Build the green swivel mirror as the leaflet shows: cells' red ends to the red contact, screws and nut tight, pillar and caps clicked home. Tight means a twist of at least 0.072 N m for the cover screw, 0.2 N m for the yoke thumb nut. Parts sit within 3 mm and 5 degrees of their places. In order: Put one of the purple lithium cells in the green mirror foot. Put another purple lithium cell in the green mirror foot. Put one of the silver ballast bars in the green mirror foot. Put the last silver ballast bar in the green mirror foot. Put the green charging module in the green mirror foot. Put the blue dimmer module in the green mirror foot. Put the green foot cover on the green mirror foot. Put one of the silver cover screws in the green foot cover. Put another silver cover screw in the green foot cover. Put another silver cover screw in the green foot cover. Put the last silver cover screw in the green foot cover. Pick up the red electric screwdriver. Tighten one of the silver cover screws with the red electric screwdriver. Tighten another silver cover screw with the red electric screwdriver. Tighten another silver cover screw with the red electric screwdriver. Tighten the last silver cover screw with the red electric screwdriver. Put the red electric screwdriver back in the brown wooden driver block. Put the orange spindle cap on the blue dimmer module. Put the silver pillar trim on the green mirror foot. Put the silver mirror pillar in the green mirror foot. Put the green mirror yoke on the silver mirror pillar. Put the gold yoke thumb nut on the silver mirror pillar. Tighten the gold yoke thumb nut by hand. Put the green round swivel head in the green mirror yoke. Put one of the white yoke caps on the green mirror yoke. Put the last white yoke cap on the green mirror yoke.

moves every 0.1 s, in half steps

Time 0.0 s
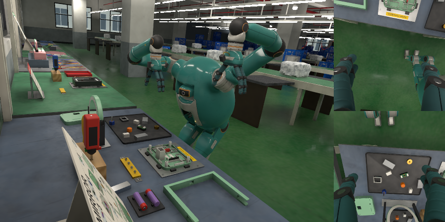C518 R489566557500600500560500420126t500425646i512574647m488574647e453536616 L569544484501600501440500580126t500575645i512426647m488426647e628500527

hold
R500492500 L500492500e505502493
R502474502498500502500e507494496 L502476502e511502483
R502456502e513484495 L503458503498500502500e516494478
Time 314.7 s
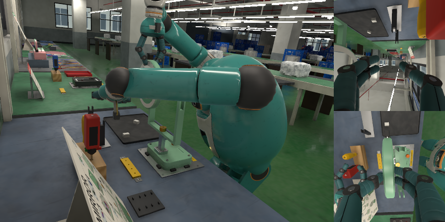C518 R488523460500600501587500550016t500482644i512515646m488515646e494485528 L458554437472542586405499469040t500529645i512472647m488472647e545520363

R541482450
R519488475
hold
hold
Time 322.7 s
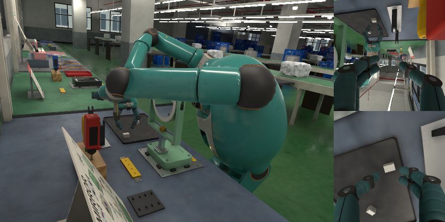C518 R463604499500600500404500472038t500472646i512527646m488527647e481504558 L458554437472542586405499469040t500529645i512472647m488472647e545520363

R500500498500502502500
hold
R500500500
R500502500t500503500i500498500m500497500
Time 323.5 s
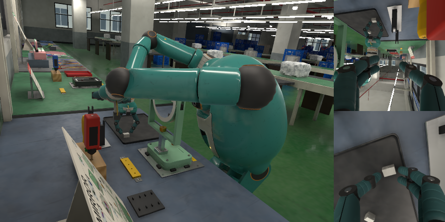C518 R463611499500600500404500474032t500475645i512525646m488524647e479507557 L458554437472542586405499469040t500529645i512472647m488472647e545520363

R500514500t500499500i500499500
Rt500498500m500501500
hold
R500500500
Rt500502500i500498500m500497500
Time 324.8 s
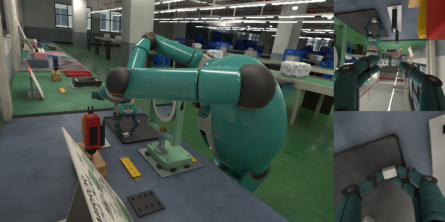C518 R463613499500600500404500474021t500478646i512522647m488512647e479508556 L458554437472542586405499469040t500529645i512472647m488472647e545520363

Rm500495500
Rm500495500
Rm500495500
Rt500502499i500499499m500499499
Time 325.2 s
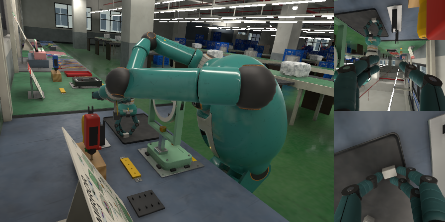C518 R463613499500600500404500474019t500478646i512522647m488508647e479508556 L458554437472542586405499469040t500529645i512472647m488472647e545520363

Rt500507498i500495499m500497498
Rm500497498
hold
Ri500493498m500497499
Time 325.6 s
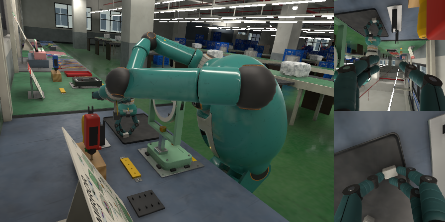C518 R463613499500600500404500474015t500481645i512522647m488506645e479508556 L458554437472542586405499469040t500529645i512472647m488472647e545520363

Rt500506498i500492498m500497499
Rt500507498m500497499
R500498500i500491498m500497499
R500478500t500508497e507480503
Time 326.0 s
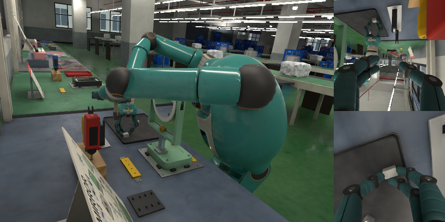C518 R463612499500600500404500474014t500482645i512521647m488504645e479508556 L458554437472542586405499469040t500529645i512472647m488472647e545520363

R500450500i500490497m500497499
R500414500
R500388498i500489497
R500370498t500509497m500497499e532436528 Le500500500
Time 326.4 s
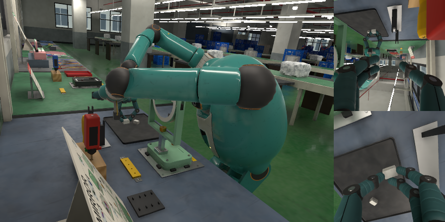C518 R463592499499600500404499474013t500482645i512521647m488504645e483499561 L458554437472542586405499469040t500529645i512472647m488472647e545520363

R501368496500496498500t500510497i500488496m500496499e533440522
R509372476500476498500e528452504
R518386451502452500500i500487496e520462479
R525410427502428500500e508478453
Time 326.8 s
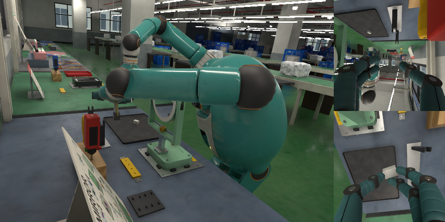C518 R465565492499600500414499450012t500482645i512521647m488503645e489487562 L458554437472542586405499469040t500529645i512472647m488472647e545521363

R530432410502410500500e499494437
R533446403502402500500e497502427
R534450401500402500500e501502420
R535450403500402500500
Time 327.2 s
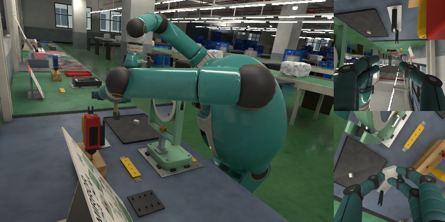C518 R473552471500600500471500404012t500482645i512521647m488503645e489486546 L458554437472542586405499469040t500529645i512472647m488472647e545520363

R535450403500400502500
R533448403500402502500e517508408
R535448403500400500500e526508402
R537448404500402502500e536508400
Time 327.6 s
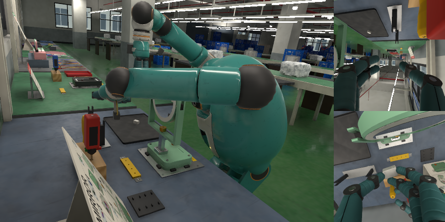C518 R481541449501600500544500410012t500482645i512521647m488503645e493489526 L458554437472542586405499469040t500529645i512472647m488472647e545520363

R540448408500402502500e546510400
R555446421500402502500e553504411
R575448437500402502500e555494433
R595450457500402502500t500510496i500487495m500498499e550482457
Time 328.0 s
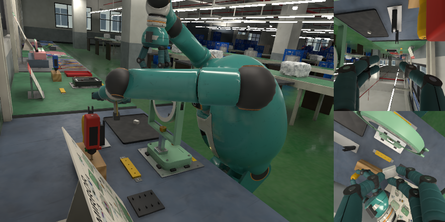C518 R495529433500600500593500464012t500482645i512521647m488503645e504490506 L458555437472542586405499469040t500529645i512472647m488472647e545521363

R613452476500406500500e541474481
R618476489500414500500e525478493
R609508495500424500500e509492496
R571534497500450500500e494506501
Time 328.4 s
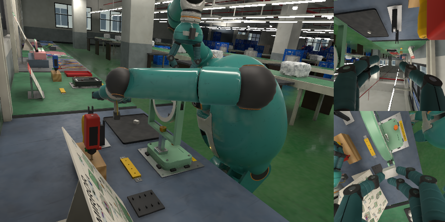C518 R517525431499600500598501521012t500482645i512521646m488503645e510485503 L458554437472542586405499469040t500529645i512472647m488472647e545520363

R526552499500480498500e482518500
R502540500
R498518500
hold
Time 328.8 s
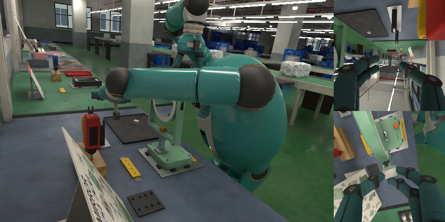C518 R520533431500600499596500529012t500482645i512521646m488503645e507488504 L458554437472542586405499469040t500529645i512472647m488472647e545520363

hold
R491520496500506500500
R482540492500510500500
R487540495500508500500
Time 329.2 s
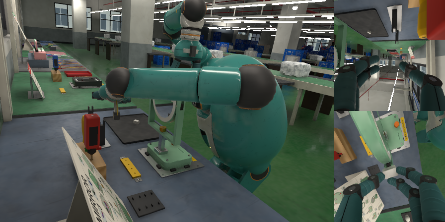C518 R518539430500600500597500525012t500482645i512521646m488503645e506491503 L458554437472542586405499469040t500529645i512472647m488472647e545520363

R496526499
R500514500
hold
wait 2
R500502500
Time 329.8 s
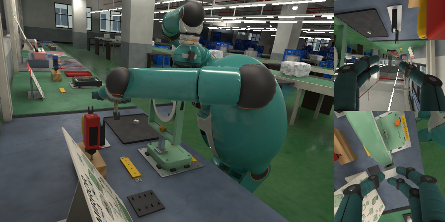C518 R518541430500600499597500524012t500482645i512521646m488503645e505492503 L458554437472542586405499469040t500529645i512472647m488472647e545520363

R500504500
R500508500i500486495m500499499
R500510500
R500510500
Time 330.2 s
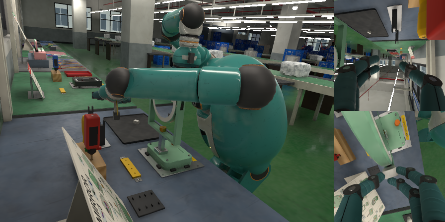C518 R518542430500600499597500524012t500482645i512521646m488503645e504493503 L458554437472542586405499469040t500529645i512472647m488472647e545520363

R500510500
R500508500
hold
hold
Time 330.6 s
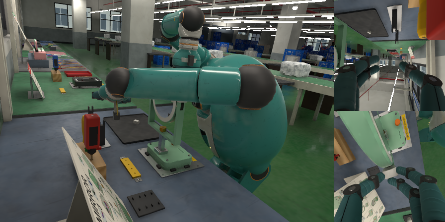C518 R518544430500600499597500524012t500482645i512521646m488503645e504494503 L458554437472542586405499469040t500529645i512472647m488472647e545520363

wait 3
R500502500
R500506500e502496500
R500508500
R500508500
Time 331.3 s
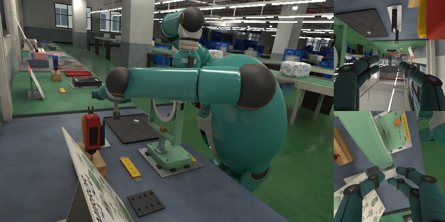C518 R518545430500600499597500524012t500482645i512521646m488503645e504493503 L458554437472542586405499469040t500529645i512472647m488472647e545520363

R500510500m500499500
R500512502
R500512502502498500500
hold
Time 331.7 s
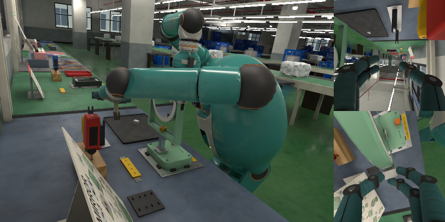C518 R518546430500600499597500525012t500482645i512521646m488503645e504494503 L458554437472542586405499469040t500529645i512472647m488472647e545520363

hold
R498504502t500508497i500490497m500500501
R498500502t500503499i500496499m500500501
R500500500t500499500i500501500m500501500
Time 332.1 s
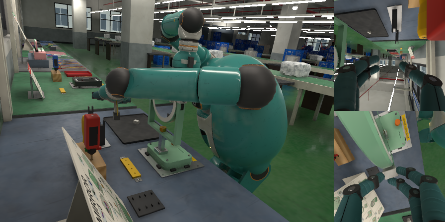C518 R518545430500600500597500525013t500482645i512521646m488503646e504494503 L458554437472542586405499469040t500529645i512472647m488472647e545520363

R500498500t500498500i500502500m500502499
R500474502t500497500i500503500m500504499
R500444502t500496500i500504500m500505500
R501408506500502500500t500492500i500508500m500519501e531458502
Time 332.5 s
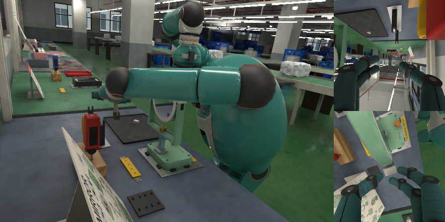C518 R518539430500600500597500525020t500478645i512524646m488506645e505492503 L458554437472542586405499469040t500529645i512472647m488472647e545520363

R506392517500504500500t500494500i500505500m500520501e533450509
R517428554500512500500i500501500m500516501e497456546
R525478591500518500500i500498501e460468582
R526516615500522498500e446478601
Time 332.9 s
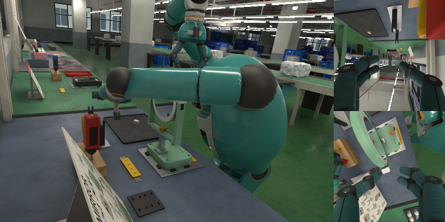C518 R521524441499600500599501517037t500473645i512528646m488525646e505482513 L458554436472542586405499469040t500529645i512472647m488472647e545520363

R522538624500526498500e447488607
R506552623502528498500m500501500e450500611
R489556621502528498500e456510610
R468556617502528498500e459520617
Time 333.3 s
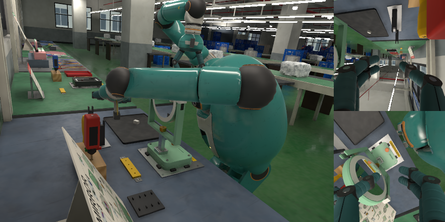C518 R523534468499600499600501497037t500472645i512527647m488526646e494481538 L458554437472542586405499469040t500529645i512472647m488472647e545520363

R449558615502530498500e466530618
R437556607502530498500e474536620
R430556603502530498500e486540615
R425556598502530500500e495542613
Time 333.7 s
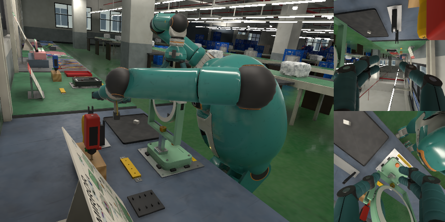C518 R509546492500600499597500474037t500472645i512527647m488527646e489489564 L458554437472542586405499469040t500529645i512472647m488472647e545520363

R423556598502530500500e505546609
R423554598502528500500e515546607
R425554598502528500500e525542599
R423556598502528502500
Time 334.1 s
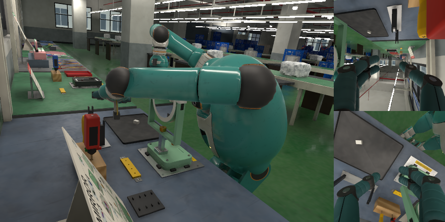C518 R492558514501600499588499453037t500472645i512527647m488527646e492499589 L458554437472542586405499469040t500529645i512472647m488472647e545520363

R423556598502528502500
R422554596500528502500
R424556594500528502500
R437574581502524502500
